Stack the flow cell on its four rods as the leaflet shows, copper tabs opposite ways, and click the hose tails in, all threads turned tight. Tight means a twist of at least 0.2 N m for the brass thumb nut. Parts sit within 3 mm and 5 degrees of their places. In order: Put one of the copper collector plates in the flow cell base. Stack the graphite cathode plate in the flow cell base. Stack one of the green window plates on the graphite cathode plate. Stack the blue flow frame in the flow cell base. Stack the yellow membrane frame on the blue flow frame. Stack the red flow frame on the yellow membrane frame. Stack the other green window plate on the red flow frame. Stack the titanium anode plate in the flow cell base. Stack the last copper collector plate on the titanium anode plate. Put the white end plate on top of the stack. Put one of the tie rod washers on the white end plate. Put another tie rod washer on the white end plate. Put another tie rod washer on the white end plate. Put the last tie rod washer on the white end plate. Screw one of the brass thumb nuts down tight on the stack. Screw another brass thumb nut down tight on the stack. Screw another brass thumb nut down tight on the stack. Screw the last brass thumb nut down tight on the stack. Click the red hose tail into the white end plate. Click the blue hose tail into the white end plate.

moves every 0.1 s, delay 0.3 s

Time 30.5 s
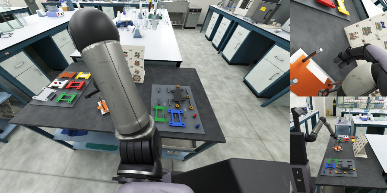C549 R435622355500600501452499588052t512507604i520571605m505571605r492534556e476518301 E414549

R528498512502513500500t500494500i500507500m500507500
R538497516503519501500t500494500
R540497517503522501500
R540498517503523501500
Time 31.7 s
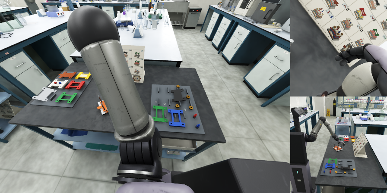C549 R465621368501600509506491599065t512500605i520578605m505578605r492534556e477518300 E414549

R550503509504524499500
R550504508503524498500
R550504508503523498500
R550504507503523498500
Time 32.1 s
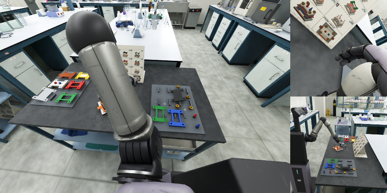C549 R482622372504599512533488594065t512500605i520578605m505578605r492534556e474520301 E414549

R550505506503524498500e486521515
R551505505503524498500e491521517
R551505504503524497500
R550505503503524497500
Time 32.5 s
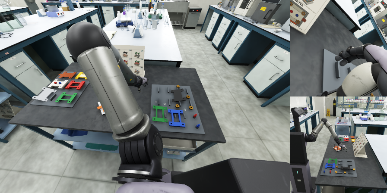C549 R499623375509599513557484581065t512500605i520578605m505578605r492534556e470524305 E414549

R550505502502524497500
R550505501502524497500
R550505500502524497500
R549506499501524497500
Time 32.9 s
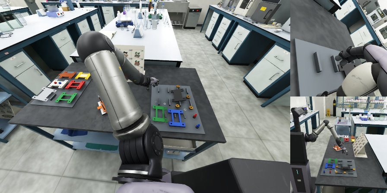C549 R516625377516598513576480561065t512500605i520578605m505578605r492534556e470530311 E414549

R548506498501524497500e524516520
R546505497501523497500e519519519
R544505496501523497500e514521518
R543504496501523497500e515523518
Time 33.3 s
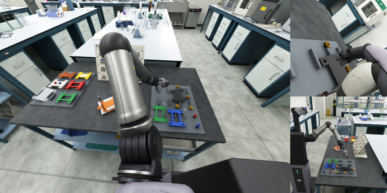C549 R533627377522597509590477538065t512500605i520578605m505578605r492534556e480533318 E414549

R543505495501523497500
R541504495500521497500
R535504495500517497500e518521513
R523502497500511498500e510515508
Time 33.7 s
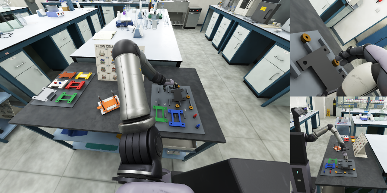C549 R548629376526596503596473512065t512500605i520578605m505578605r492534556e486539324 E414549

hold
R503499499
hold
hold
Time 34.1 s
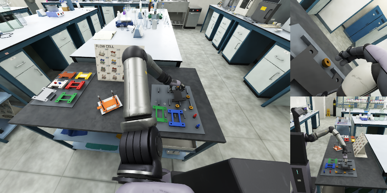C549 R559631375529596498595471494065t512500605i520578605m505578605r492534556e491546328 E414549

hold
R503509499
R506518499
R508524499
R507523500
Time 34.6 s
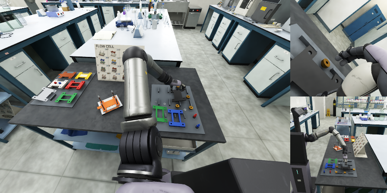C549 R560631375529596498595471493065t512500605i520578605m505578605r492534556e492546329 E414549

R504516499
R502508499
hold
hold
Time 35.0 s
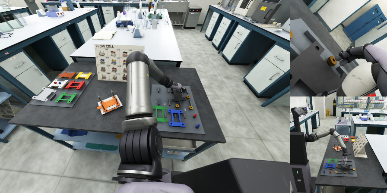C549 R562638375529596498595471494065t512500605i520578605m505578605r492534556e494552331 E414549

hold
R499500499
R500502499
R500504499
R501505499500500501500
R502506499
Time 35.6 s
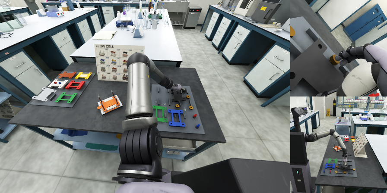C549 R563640375529596498595471493065t512500605i520578605m505578605r492534556e494553332 E414549

R502506499
R501505499
R500503499
hold
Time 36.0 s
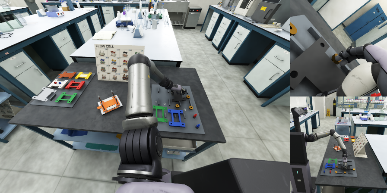C549 R563641375529596498596471494065t512500605i520578605m505578605r492534556e495555332 E414549

hold
hold
Rt500505500i500496500m500495500
hold
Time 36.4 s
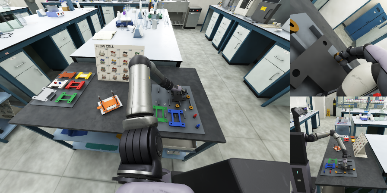C549 R564643375528596498596472494065t512500605i520578605m505578605r492534556e496556332 E414549

Ri500496500m500495500
Rt500505500i500496500m500495500
Rt500505500i500496500m500495500
Ri500496500m500495500
Rt500499500i500499500m500501500
Rt500508500i500497500m500497499r500500499
Rt501517499i499493500m500493499r500500497
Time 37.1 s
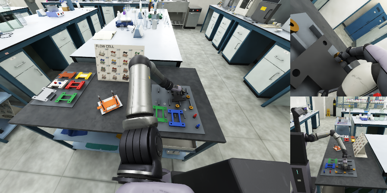C549 R564643375528596498596472494054t513506604i520572605m505572605r492534556e496556332 E414549

Rt501524497i499490499m500489498
hold
Rt501523497i499489499m499488498r500500498
Rr500500498
Rr500500498
Rm500488498r500500498
hold
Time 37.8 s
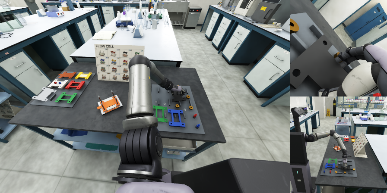C549 R564643375528596498596472494051t512508605i520571605m505571605r492534552e496556332 E414549

Rr500500498
hold
R499497499
R499488499r500501499
R496479500500499500500
R487474501500494500500
R476476501500488501500
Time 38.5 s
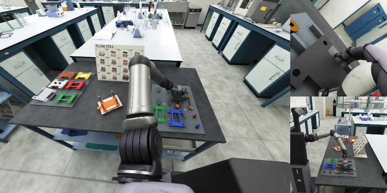C549 R564643375528596498596472494051t512508605i520571605m505571605r492534549e496556332 E414549

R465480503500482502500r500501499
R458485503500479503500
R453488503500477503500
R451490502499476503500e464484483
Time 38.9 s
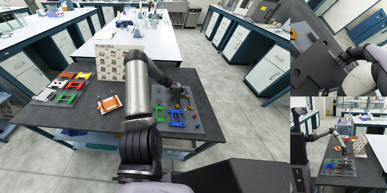C549 R559635375528596500596472501051t512508605i520571605m505571605r492535548e492549330 E414549

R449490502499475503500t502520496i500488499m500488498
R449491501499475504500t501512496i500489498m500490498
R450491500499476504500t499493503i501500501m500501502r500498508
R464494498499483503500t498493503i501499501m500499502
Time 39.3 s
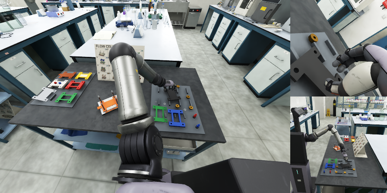C549 R544631377524597507593475527020t513528602i519561605m505560603r492536547e482542325 E414549

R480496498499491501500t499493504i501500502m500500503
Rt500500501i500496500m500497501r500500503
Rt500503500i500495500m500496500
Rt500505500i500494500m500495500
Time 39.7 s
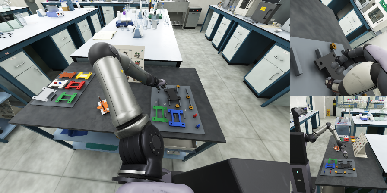C549 R529629378518598511584479549018t513527604i520557605m505556605r492534554e470539318 E414549

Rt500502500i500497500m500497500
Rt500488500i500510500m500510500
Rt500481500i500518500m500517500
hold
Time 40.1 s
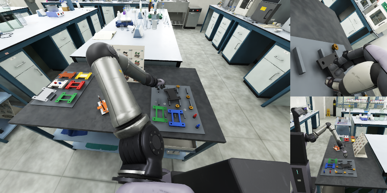C549 R528629377518598511584479551009t513529604i520551606m505551605r492534556e469539317 E414549

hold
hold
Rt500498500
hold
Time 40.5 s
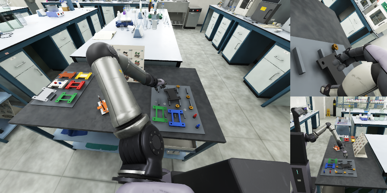C549 R528629377518598511584479551041t513513604i520567606m505566605r492534556e469539317 E414549

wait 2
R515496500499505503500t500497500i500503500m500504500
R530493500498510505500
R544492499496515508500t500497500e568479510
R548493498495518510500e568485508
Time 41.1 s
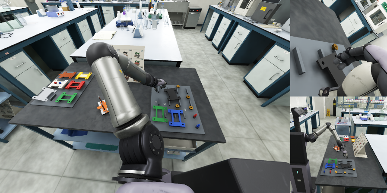C549 R528629377518598511584479550045t513510604i520568606m505568605r492534556e469539317 E414549

R547495497495519511500e558495507
R542498497496519511500e540505509
R533506498497515509500e523514511
R523512499498510506500e512518513
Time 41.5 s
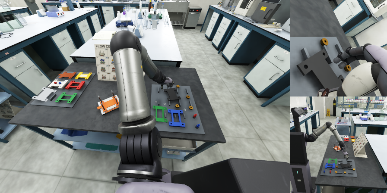C549 R542626378510599505593489536051t513507604i520571606m505572605r492534556e487532320 E414549

R512512500499505503500
hold
hold
hold
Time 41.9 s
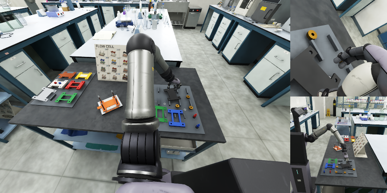C549 R552629377500600500598500520052t513507604i520571606m505572605r492534556e498535323 E414549

hold
R500508499
R500516499
R500522499501500500500
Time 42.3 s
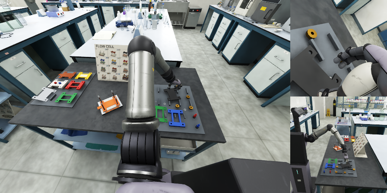C549 R553630377500600500598500519052t513507604i520571606m505572605r492534556e498537324 E414549

R499522500
R499520499
R499518499
R499512499
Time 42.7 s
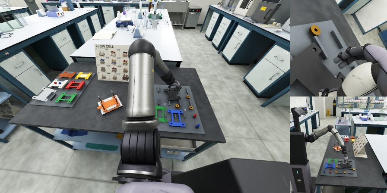C549 R553635377500600500598500519052t513507604i520571606m505572605r492534556e498540326 E414549

hold
hold
R500500499
hold
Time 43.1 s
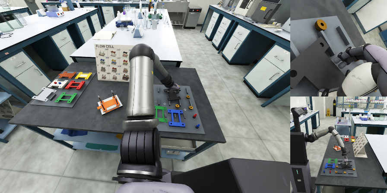C549 R553641377500600501598500519052t513507604i520571606m505572605r492534556e498544328 E414549

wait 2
R499500499
R499500499499501501500
Rt500505500i500496500m500496500
Rt500506500i500501500m500495500
R499500499500500500500i500501500m500499500
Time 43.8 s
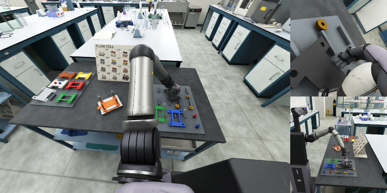C549 R553641377500600501598500519052t513507604i520571606m505572605r492534556e498545328 E414549

Rt500506500i499498500m500498500r500500499
Rt500507500i499496500m500497499r500500498
Rm500496499
Rt500507499i500495499r500500498
